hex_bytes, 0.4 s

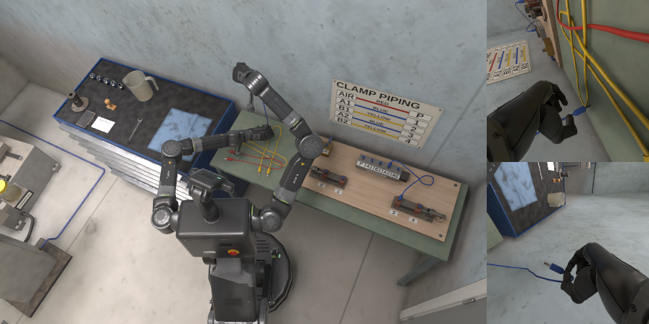R -165 1120 1003, 27 64 71, -93 0 36, 0, tips 18 39 107, 19 52 109, 7 45 62, -10 44 56, -22 42 51. L -137 1556 1013, 31 48 82, -92 -5 38, 11, tips 17 -29 106, 18 -65 107, 6 -44 74, -10 -40 66, -22 -40 59. Base. Camera 1594, -15 87 46, 99 16 0

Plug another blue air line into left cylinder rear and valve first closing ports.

800800800800800800FF78008008008008008008008008008008008008008008007ED80B85E800800800E38800800800800800800800800800800800800800800800800800800
